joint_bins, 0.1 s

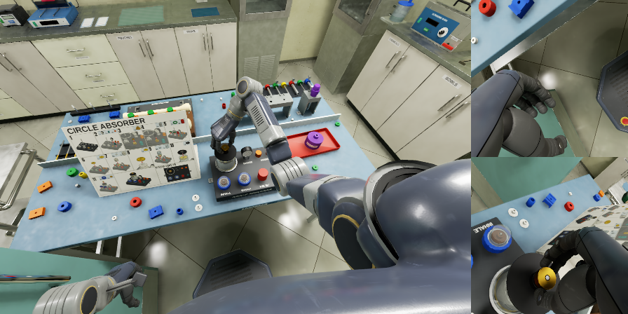R joints 8 45 -12 59 47 -108 -92, 520 -118 162, 0 0 -100, -27 96 0, 26, tips 14 25 125, 24 67 125, 6 67 126, -10 40 66, -22 39 59. L joints -26 -52 26 133 19 -76 7, 157 252 93, -47 0 -88, -88 0 47, 40, tips 15 -19 124, 21 -74 125, 4 -74 126, -12 -75 122, -27 -77 109. Torso joints 739. Base. Head -18 56. Camera 100 -22 738, 53 -17 -83, -31 -95 0

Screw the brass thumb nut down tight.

128 128 128 128 128 128 128 60 128 128 128 128 129 128 128 129 128 128 128 128 128 128 128 128 128 128 128 128 128 128 107 128 128 128 128 128 128 128 128 128 128 128 128 128 128 128 128 128 128 128 128 128
